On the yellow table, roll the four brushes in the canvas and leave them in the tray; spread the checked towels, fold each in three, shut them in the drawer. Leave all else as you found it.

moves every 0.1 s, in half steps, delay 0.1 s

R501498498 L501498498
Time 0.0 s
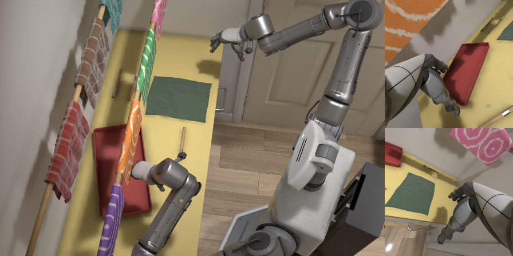C562 R539864522500600500411500545103t509490633i525612635m507613635r489613631e639774493 L466872393500600500589500455104t509510633i525388635m506387635r489387631e465855302

hold
R502498501
R503500505500502502500e510520514
R504504509e519536526
R506508515500502502500e524550533
R504512518501502504500e525560537
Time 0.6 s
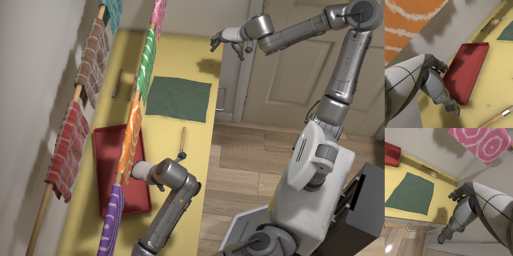C562 R539865524499600500411499546103t509490633i525612635m507613635r489613631e641778495 L466871393500600500589500455104t509510633i525388635m506387635r489387631e465855302

R502518518501504504500e527576543
R498522519501504504500e524590550
R494528516e519606553
R487534513500502502500
R477540508500502502500e498634554
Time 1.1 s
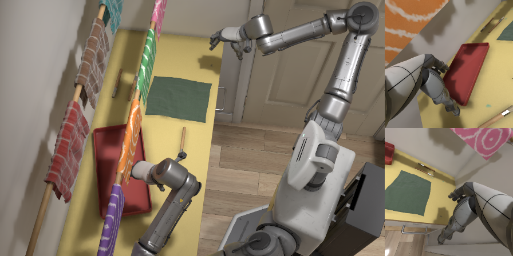C562 R538871529496600500412497548103t509490633i525612635m507613635r489613631e648797506 L466872393500600500589500455104t509510633i525388635m506387635r489387631e465855302

R467542500500502502500e485642551
R454542488e470648546
R446544480498500500500e450648539
R437542470498498500500e431646529
R428538458500496500500e418638520
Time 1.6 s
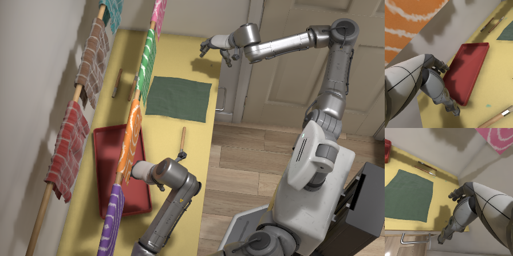C562 R527883528495600499413497549103t509490633i525612635m507613635r489613631e643831517 L466872393500600500589500455104t509510633i525388635m506387635r489387631e465855302

R423532446500494500500e408624510
R422526439500494498500e395614500
R422518432501492498500e389604490
R425512427501492498500e389590481
R431506426501492498500e394572476
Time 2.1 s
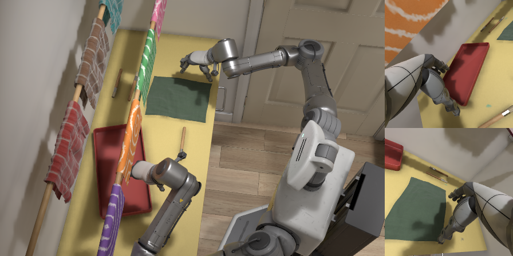C562 R507891514497600498410498544103t509490633i525612635m507613635r489613631e619862519 L466872393500600500589500455104t509510633i525388635m506387635r489387631e465855302

R437498427501492498500e399556475
R446494431501492498500e409546472
R457494438501494498500e421538472
R465492449502496500500e436528474
R474494461502496500500e452520479
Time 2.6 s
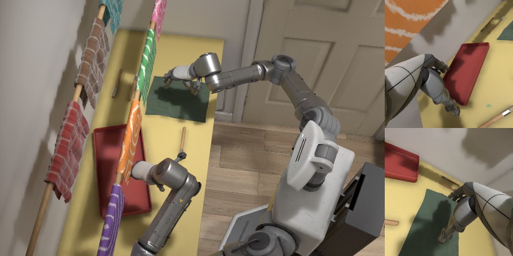C562 R492890497500600499408500538103t509490633i525612635m507613635r489613631e594877512 L466872393500600500589500455104t509510633i525388635m506387635r489387631e465855302

R484494475e468512485
R493496487
hold
hold
hold
hold
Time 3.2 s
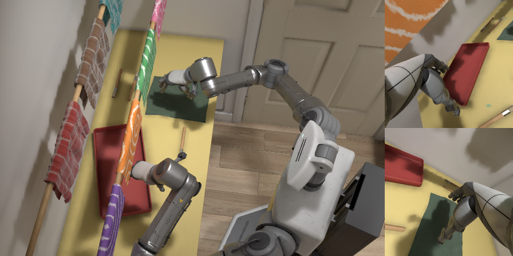C562 R489890492500600500407500537103t509490633i525612635m507613635r489613631e587880509 L466872393500600500589500455104t509510633i525388635m506387635r489387631e465855302

hold
R504496499
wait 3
B500499501
B500492505
B501479513
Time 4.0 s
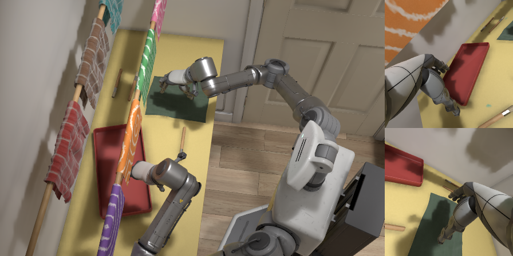C562 R489890492500600500407500537103t509490633i525612635m507613635r489613631e588879509 L466872393500600500590500455104t509510633i525388635m506387635r489387631e465855302

B502464522
B504451530
B505442535
B505439538
B504441537
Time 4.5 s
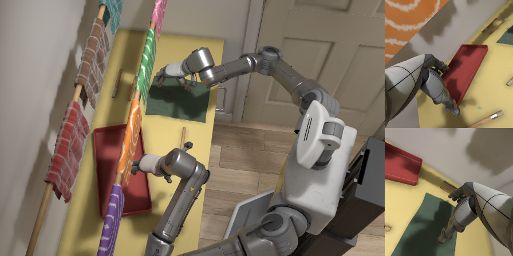C562 R485890502500600500404500528103t509490633i525612635m507613635r489613631e583879526 L473872401500600500593500464104t509510633i525388635m506387635r489387631e478855309

B504447534
B503456528
R501498496 B502470519
B501485509
hold
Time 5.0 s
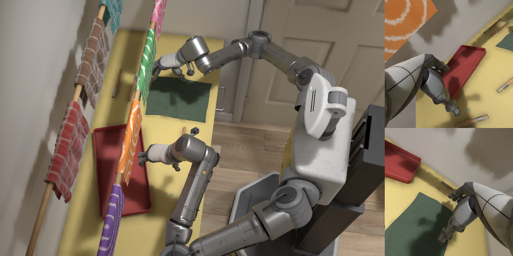C562 R481890511500600499402500518103t509490633i525612635m507613635r489613631e574879546 L478871409500600499596500474104t509510633i525388635m506387635r489387631e494855319

hold
hold
hold
hold
hold
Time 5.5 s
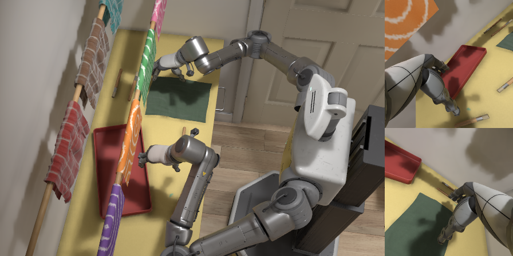C562 R481890510500600500402500518103t509490633i525612635m507613635r489613631e574879547 L478872408500600500597500474104t509510633i525388635m506387635r489387631e495855319

hold
hold
L502500500
R502500500e501496498 L502500500e504498499
Re505492497 Le505494497
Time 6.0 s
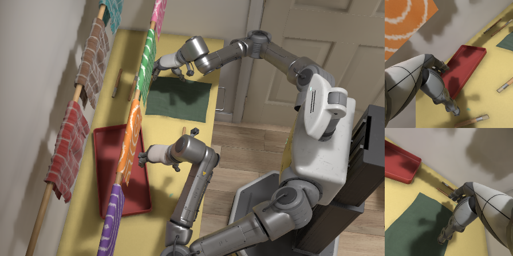C562 R481890510500600500402500518103t509490633i525612635m507613635r489613631e574879547 L478872409500600500597500474104t509510633i525388635m506387635r489387631e495855320

Re509488494 Le507492494
Re509484494 Le509492494
Re511482493 Le511488493
Re513482493 Le511486493
Re511480493 Le511486493
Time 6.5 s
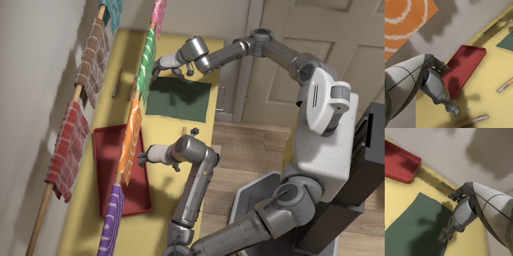C562 R481890511500600500402500518103t509490633i525612635m507613635r489613631e576876546 L478872409500600500596500474104t509510633i525388635m506387635r489387631e496852318

Re511482493 Le511488495
Re508484492 Le509490496
R502496500e505486495 Le507490496
Re503490497 L501498498
hold
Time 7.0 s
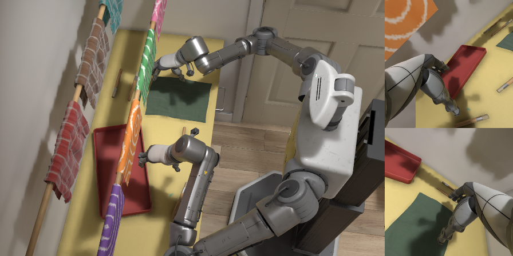C562 R481890510500600500402500518103t509490633i525612635m507613635r489613631e579871544 L478872409500600500596499474104t509510633i525388635m506387635r489387631e499848317

hold
hold
hold
R494504501t500501500i500499500m500499500r500499500 L505506495t500499500i500501500m500501500r500501500
R484514502t501504501i500496501m500495500r500496500 L510518489500502500500t501496501i500504501m500505500r500505500
R472524505t501507501i500493501m500492500r500492500 L512530483t501493500i500507500m500508500r500508500
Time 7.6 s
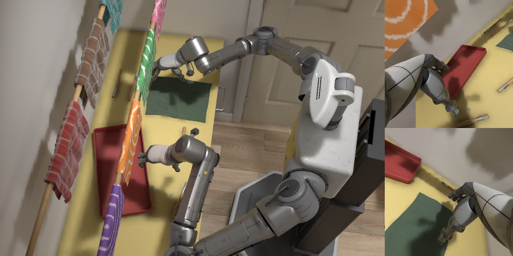C562 R480890511500600500402500518103t509490633i525612635m507613635r489613631e579871544 L478872408500600500597500474104t509510633i525388635m506387635r489387631e499848316

R465530506t501509500i500491500m500490500r500490500 L515540478500504500500t502490500i500510500m500510500r500510500
R461532509t502510500i500489500m500490500r500489500 L519544477t502490500i500510500m500510500r500510500
R459530510t502510500i500491499m500489500r500489500 L520544479500504500500t502490500i500510500m500511500r500511500
R457528510t502510500i500491500m500489500r500489500 L520544479500504500500t502490500i500510500m500511500r500511500
R457526510t502510500i500490500m500489500r500489500 L520544479500504500500t502489500i500511500m500511500r500511500
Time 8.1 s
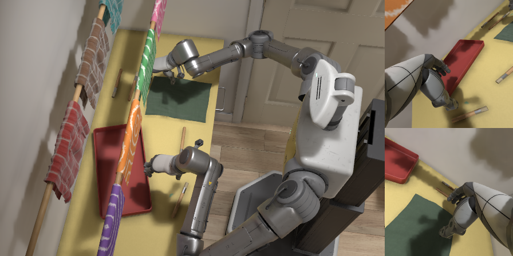C562 R471898513501600499402501518078t511504634i525598636m506598635r489598631e575872540 L482882403500600500596500471078t511496634i525402636m506402635r489402631e505854310

R457522510500502502500t502511500i500489500m500489500r500489500 L520544479500504502500t502489500i500511500m500511500r500511500
R455518511t502510500i500489500m500489500r500489500 L520544479500504502500t502489500i500511500m500511500r500511500
R453518511t502510500i500489500m500489500r500490500 L522544478t502490500i500511500m500511500r500511500
R453518511t501508500i500495500m500495500r500495500 L522544480502502500500t501492501i500505500m500505500r500505500
R454516513t500502500i500495500m500496500r500496500 L522544480500504500500t500498500i500504500m500504500r500504500
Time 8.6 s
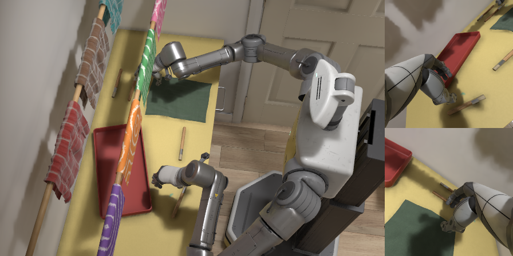C562 R459904516501600499402501519045t513519634i525581636m506581635r489581631e567872535 L486894398499600500595500468044t514480634i525419636m506419635r489419631e514860302

R452514514500502502500t500502500 L522544480500504500500t500498500e529510475
R450512514t500502500 L524544482500504500500t500496499i500505499m500503499r500501500
R451510512t501511498i500494499m500496499 L523542482t500500501i500501500m500501500
R462506511t500501500i500500499m501500500 L519534485500502498500t500500501
R471502509t500499500i500501500m500501500 L514524490500502500500t500501500
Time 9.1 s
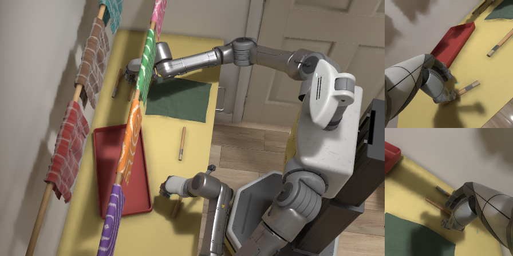C562 R445909519501600499402501519033t515526634i525575635m506576635r489577631e557870530 L492906393500600500594500465033t515474634i525425635m506424635r489423631e522864296

R485500506t499496501 L509512496i500499500
hold
hold
L502498500
hold
hold
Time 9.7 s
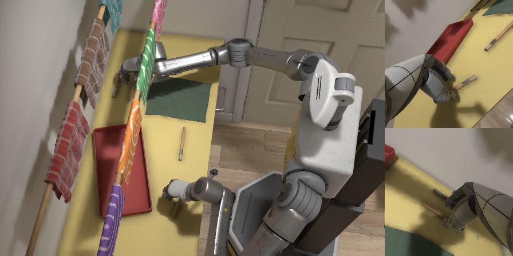C562 R441909520500600500402500519035t514525634i525576635m506577635r489577631e554869527 L494909392500600500593500464036t514475634i525424635m506424635r489423631e525866294

hold
L504496499
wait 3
R502508500 L502510500
R502520500 L502522501
R502528500 L502528501
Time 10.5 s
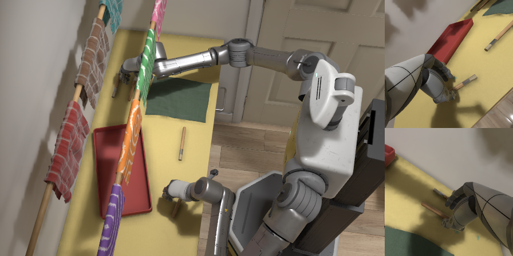C562 R441910520500600500402500519035t514525634i525576635m506577635r489577631e554869527 L494910392500600500593500464036t514475634i525424635m506424635r489423631e525866294

R502528500 L500528500
R502522500 L502522500
R502516501 L502518500
R502508500
R502504500 L502502500
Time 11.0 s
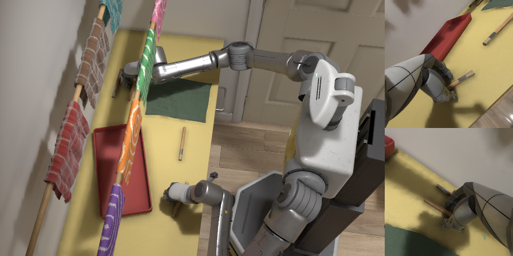C562 R441917520500600500402500520035t514525634i525576635m506577635r489577631e554871526 L494917392500600500593500464036t514475634i525424635m506424635r489423631e528869294

L502500500
hold
hold
hold
Rt501504500i500497500m500497500r500496500 Lt500497500i500504500m500503500r500504500
R504500499t501505500i500495500m500495500r500495500 L502500501t501496500i500505500m500505500r500505500
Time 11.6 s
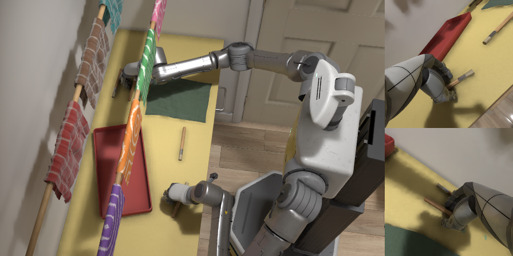C562 R441917520500600500402500520035t514525634i525576635m506577635r489577631e554872525 L494917392500600500593500464035t514475634i525424635m506424635r489423631e528870294

Rt501505500r500495500 Li500505500m500505500r500505500
Rt501505500i500495500m500495500r500495500 Lt501496500i500505500m500505500r500505500
Ri500495500m500495500r500495500 Li500505500m500505500r500505500
R500502500t501505500i500495500m500495500r500495500 Lt500497500i500505500m500505500r500505500
Rt501505500i500495500m500495500r500495500 L500498500t500497500i500505500m500505500r500505500
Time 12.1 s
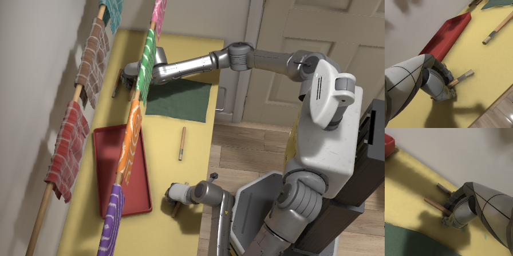C562 R441917520500600500402500519022t515530634i525569636m506569635r489569631e554872525 L494917392500600500593500464022t515470634i525432636m506432635r489431631e528870294

Rt501506500i500495500m500495500r500495500 Lt501497500i500505500m500505500r500505500
Rt501506500i500495500m500495500r500495500 Lt501496500i500505500m500505500r500505500
Rt501507500i500494500m500495500r500495500 Li500506500m500505500r500505500
Rt501508499i500494500m500495500r500495500 Lt501496501i500506500m500505500r500505500
Rt502509499i500494500m500495500r500495500 Lt500499500i500501500m500501500r500506500
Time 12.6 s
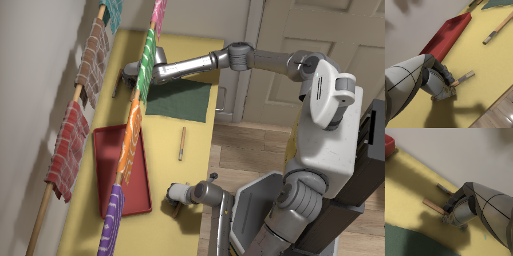C562 R441917520500600500402500519012t516533635i525561636m506562636r489561632e554871525 L494917392500600500593500464011t516466634i525439636m506439636r489439631e528870294

Rt501506498i500498499m500499499r500494500 L502500500t500494498i499502498m500501499
Rt501511497i499496498m500499499r500498499 Lt501489496i499504497m500501498
Rt502515495i499494497m500498498r500497499 Lt501488496i499506497m500502498r500502499
Rt502517495 Lt501489497r500503499
R502502500t502516495i499493497r500498499 Lt501489497m500503499
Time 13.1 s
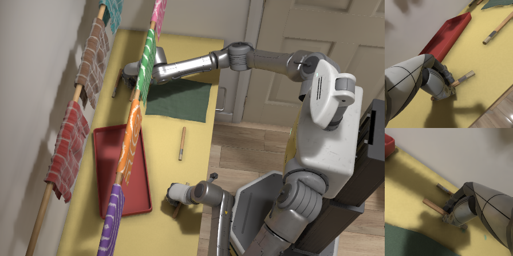C562 R441917520500600500402500519009t516534635i525560636m506560635r489558632e554871525 L494917392500600500593500464009t516465634i525440635m506439635r489442632e528870294

R502498500t502516496i498493497m500497499r500497499 L502496500t501489497
R502492500t502516496 L502492500t501489497
R502486500t502515496 L500488502t501489497
R502480500t501515496i499492497 L500484502t500493498i499504499
R502478501t501514496i499491497 L502484500t499499500m500501500
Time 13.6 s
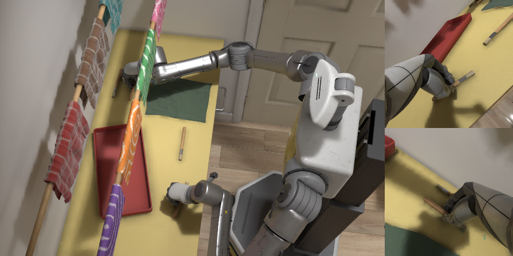C562 R441916520500600500402500519009t516536635i525561636m507561636r489558632e554871526 L494916392500600500593500464000t517458632i524443634m506441634r489445631e528869294

R506480501t501514496 L502484500t499501500
R523480494t501515496e514496515 L503482503t499499500i500502500m500501500r500501500e487490505
R544480487t501515496 L503482512500498500500t499504502i501497502m500500501r499500500e482494512
R565482480500498500500t501515496 L506480523500496500500t500501502i501500502m500503501
R578486475t501515496 L507480537500496500500t500500502i501501501r500499500
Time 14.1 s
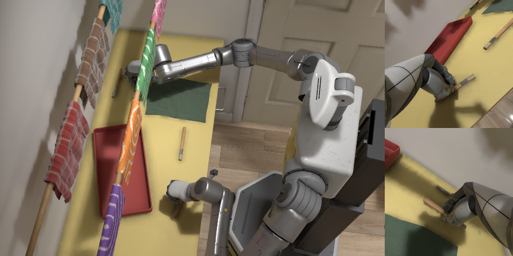C562 R447911518499600500402499520009t516535635i526560636m507561636r489557632e558871529 L494912393500600500594500465001t517460633i524443635m506442635r488445631e525867295

R582492474500498498500t501515496 L505480548500496500500t501496501i500503500
R575494478500498498500t501515496 L504484550500496500500t501495500
R546498487t501514496 L504490532t500497499i499502499m500501499
Rt501514496 Lt501493497i499504498m500502499
Rt501515496 Lt501490496i499507497m500503498
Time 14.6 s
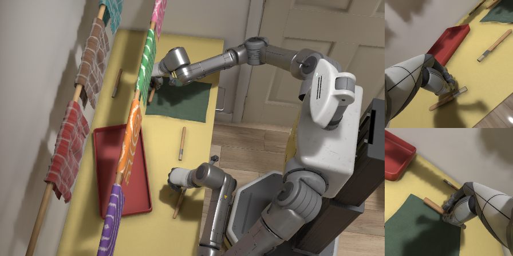C562 R463909514499600500402499518009t516535635i526560636m507561636r489557632e571876535 L495908403500600500595500468000t517457634i525445636m506445635r489444631e519873307

Rt501515496 L501500498t500496499i500503499m500501500
Rt501514496 L502498500t500498500i499500500
Rt501514496m499496498 Lt498509502i500487503m499506494r500503498
Rt501514496 Lt496522503i498466504m499513476r500515484
Rt501514496 Lt493542501i496454501m499511458r501519461
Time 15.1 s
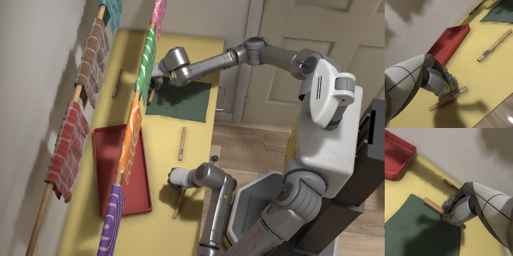C562 R463909514500600500402500518009t516535635i526560636m506561636r489557632e571876535 L495908403500600500595500468000t517460635i525438637m506449631r489446630e519873307

Rt501515495m500496498 Lt494539499i493459497m501501456r500510451
Rt501515495 Lt495529497i493474495m501496473r500499461
Rt501514495r500498499 Lt497516497r500495481
Rt501514496 Lt499510498m500498496
Rt501514496 Lr500498497
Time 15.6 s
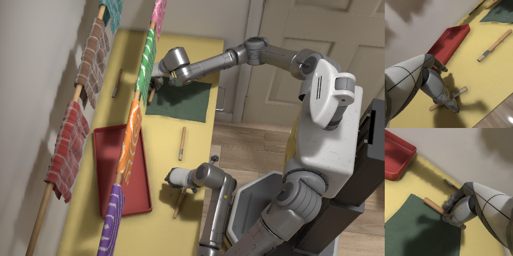C562 R463909514500600500402500518008t516535635i526560636m506560635r489557632e571876535 L495908403500600500595500468069t509507634i517389635m506455583r489459574e519873307

R510498498t501515496 L501500498t500497500i499503501r500498498
R525498492t501515496 L501500496t501492501i499507501r500498498
R542498486500498502500t501515496 L502500491t502490500i500510500
R557498482500496502500t501515496 L502502489t502490500i500510500
R565500478500496500500t501515496 L501504487t502490499i500509499
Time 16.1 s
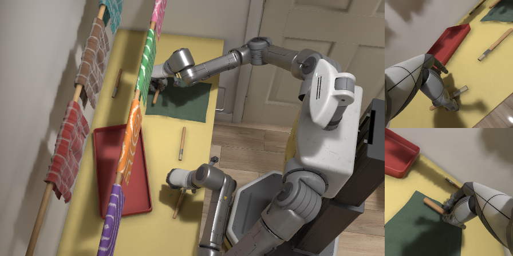C562 R469909512499600500401499517008t516535635i526560636m506560635r489557631e575877536 L495908402500600500595500468058t510500634i516399636m506453580r489457571e519872306

R563502479500496498500t501515496 L501504485t502490496i500510496
R557504482500496498500t501515496 L501502485t502490492i500511492
R554504483500496498500t501515496 L501502485t502490490i500510490
R548504484500496498500t501515496 L501504485t502490492i500509492
R542506488500496498500t501515496 L501504485t502490496i501509496
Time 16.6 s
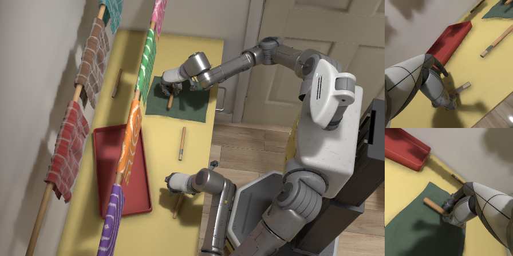C562 R484910507500600500401500514008t516535635i526560636m506560635r489557631e587881539 L494909398500600500595500468033t514484625i516416626m506453580r489456571e522871302

R537508491t501515496i498491497 L501504485t501492498i501510498
R535510492500498500500t501515496 L501504485i501506500
R529512493t501515496 L501504485t501497500i501505500
R521512495t501515496 L503504485t500497500
R514512497t501515495 L503504485t500499501i500501500
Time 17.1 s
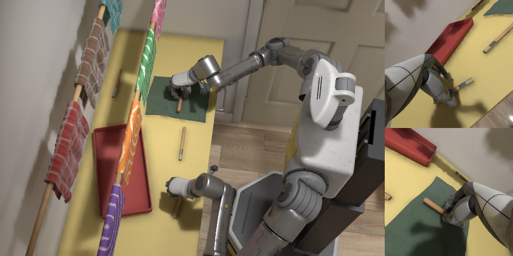C562 R492913505500600500401500512008t516535635i525560636m506560635r489557631e595883540 L494911395500600500595500468018t516474622i518427624m506454580r489456571e524870298

R508512498t501515495 L501504485t499501500i500504499m500499499r500500499
R504510499t501515495 L499502488t500499500i500501500m500499500r501500500
R502508500t501514496 L500502490r500500501
Rt501514496 Lt500495499i500503499m501500500r500500499
Rt500514496 L501500496t501498500i499500500m500500501r499500500
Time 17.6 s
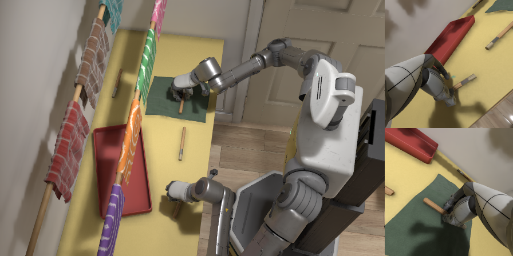C562 R494916505500600500401500512008t516535635i525560636m506560635r489556631e597884540 L494912392500600500595500468016t516473622i518428624m506453580r489456571e526869295

Rt500515496m500497499
Rt500515496 Li500498500r500500501
Rt500515496
Rt500515495
Rt500515495
Rt500508498i499495498m500498499r500499500 L502500500
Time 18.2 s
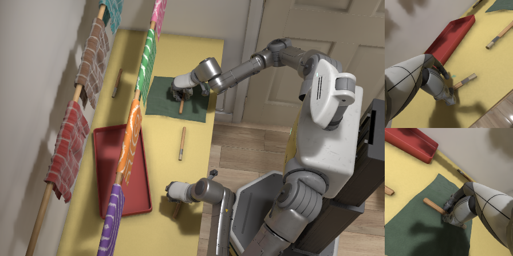C562 R494916505500600500401500512008t516535635i525560636m506560635r489556631e597884540 L494912391500600500595500468015t516471622i518428623m506453581r489456572e527869294

Rt500501500i500499500m500499500r500499500 L504506499
Rt500499500i500501500m500501500r500501500 L504514499
L504520499
Rt500499500i500501500m500502500r500502500 L502522500
Ri500502500m500502500r500502500 L502520500e502502501
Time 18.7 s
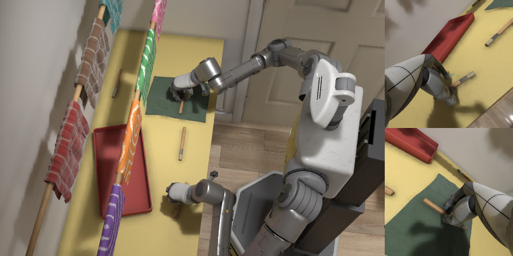C562 R494916505500600500401500512011t516534635i526561636m506561635r489557631e597884540 L494915391500600500595500468015t516471622i518428623m506453581r489456572e528870294

Rt499496500i500505500m500505500r500505500 L502518500
Rt499495499i500509499m500508500r500509500 L502514500
Rt500497499r500510500 L502512500
Ri499505500r500509500 L502508500
Rt500501500 L502506500
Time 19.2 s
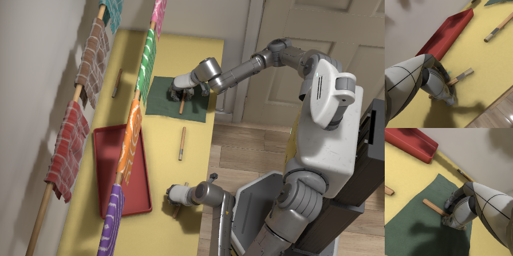C562 R494916505500600500401500512024t515529634i526570635m506570635r489568631e597884540 L494920391500600500595500468015t516471622i518428623m506453581r489456572e529871294

Rm500501500 L502504501
hold
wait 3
R500496498 Lt501497500i500502500
R501492498 Lt501495500i500504500
R502486500 Lt501495500
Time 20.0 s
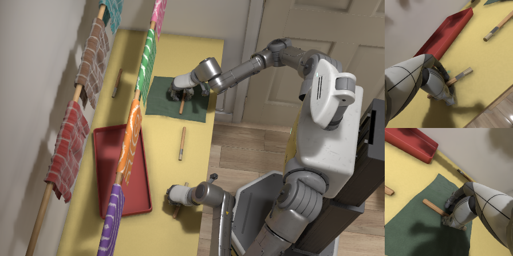C562 R493916504500600500401500512024t515530635i525571636m506571635r489571631e597884540 L494921391500600500595500468014t516470622i518428623m506453581r489456572e530872295

R502482500 Lt501495500i500504500
R502480500 Lt501495500i501504500
R500482500 Lt501495500i501505500
R499480502 Lt501495500i500505500
R495480503 Lt501495500i500505500
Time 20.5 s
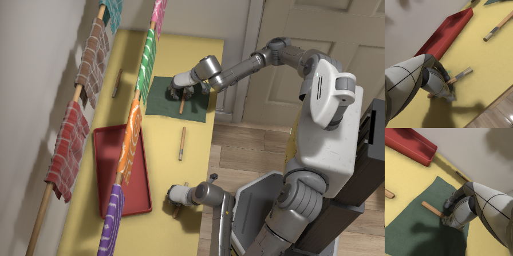C562 R493912504500600500401500512024t515530635i525571636m506571635r489571631e596883540 L494921391500600500595500468003t518463622i519434624m506453580r489456572e530872295

R483480508 Lt500498499i500502499m500500499r500500499
R470482513e469482507 Lt500496498i501504498m500500497r500500497
R468484514 Lt500496498m500500496
R474486512 Lt501494498i501506498r500500497
R487490505 Lt500494498m500500497r500500497
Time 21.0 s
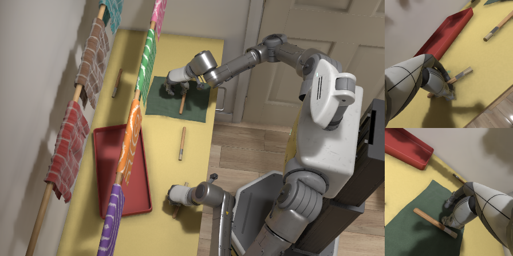C562 R488908507500600500401500512024t515530635i525571636m506571635r489571631e591879542 L494921391500600500595500468001t518461622i519435623m506453578r489456569e530872295

R496496501 Lt500494498i500505498m500500497r500500497
Lt500495499m500500497r500500497
R502498500 Lm500500497r500499497
Lt500495498m500500497r500499497
hold
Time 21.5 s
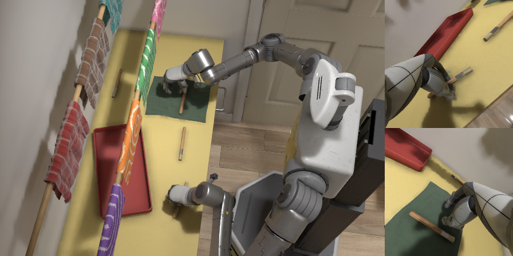C562 R486907508500600500401500512024t515530635i525571636m506571635r489571631e589878542 L494921391500600500595500468000t518461622i519435624m507453573r489456565e530872295

Lt500496499i501504499
Lt500499500i500501500m500500501r500500501
Lt500501500i500499500
hold
Lt500501500i500499500
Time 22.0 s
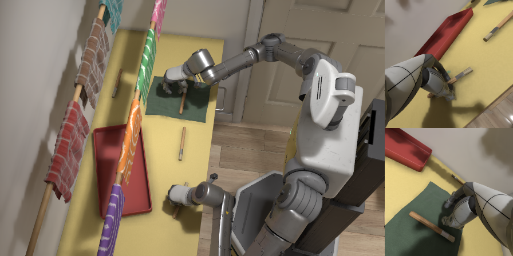C562 R486907508500600500401500512024t515530635i525571636m506571635r489571631e589878542 L494921391500600500595500468002t518462623i519435624m507453572r489455563e530872295

Lt500501500i500499500
Lt499503500i499497500
Lt499507500i499494500m500500503r500501502
Lt499505500m500500505r500501505
Li499496500m500500506r500501506
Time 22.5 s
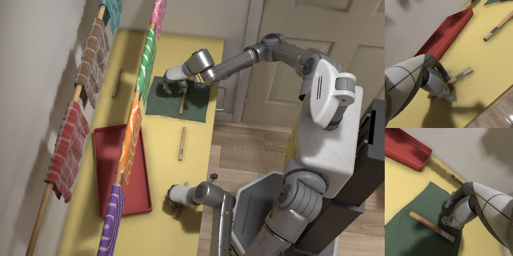C562 R486907508500600500401500512024t515530635i525571636m506571635r489571631e589878542 L494921391500600500595500468007t517465622i518432624m507453573r489456564e530872295

Lm500500505
Li500498500r500500503
Li500499500
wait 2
Li500501501
Lm500500501
Li500501500
Li500501500
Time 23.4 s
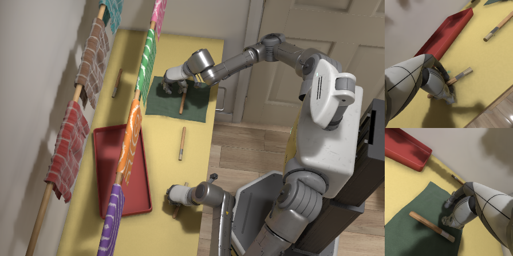C562 R486907508500600500401500512024t515530635i525571636m506571635r489571631e589878542 L494921391500600500595500468012t517468622i518428624m507453580r489457571e530872295

hold
L502502500i500501500
hold
L501504498i500502500
L501506498
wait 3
L504504499t500496500i500503500
L504502499t501495500i501505500
Lt501495500
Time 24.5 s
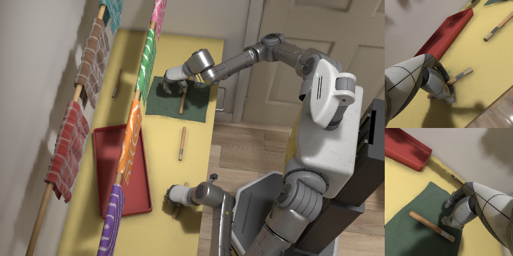C562 R486907508500600500401500512024t515530635i525571636m506571635r489571631e589878542 L494921392500600500595501468010t517467622i518430623m507453580r489457571e530872295

Lt501495500i501504501
Lt501495500i500504501
Lt501495500i500504501
Lt500499500i499500500
Lt500497499i500503499m500500499r500500499
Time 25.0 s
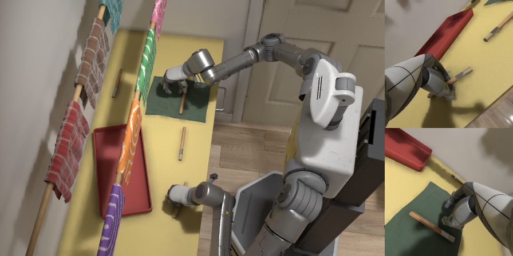C562 R486907508500600500401500512024t515530635i525571636m506571635r489571631e589878542 L494921392500600500595501468001t518461623i519434624m507453580r489457571e530872295

L501502498t501495498i501505498m500500496r500500497
L501496498t500495498
L502490500t500495498m500500496r500500497
L502484500t500495498m500500497r500500497
L502482500t500495498m500500497r500500497
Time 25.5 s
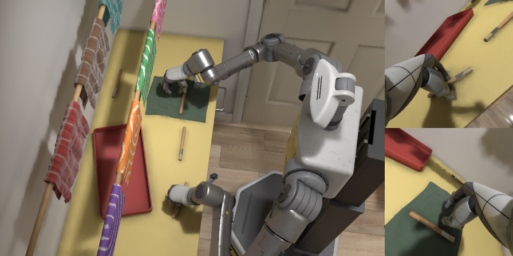C562 R486907508500600500401500512024t515530635i525571636m506571635r489571631e589878542 L494920391500600500595500468000t518460622i519435624m507453576r489457568e530872295

L502482500t500495499i500505498m500500497r500500497
L500482500
L500482500t500495499m500500497r500499498
L502482500
hold
